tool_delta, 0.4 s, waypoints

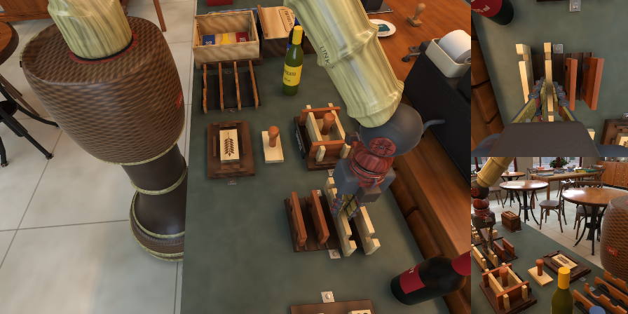R 217 580 271, 0 100 0, -100 0 -6, 11. Camera 645, -4 80 60, 100 6 0

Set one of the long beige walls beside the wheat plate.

R484517439500500500489
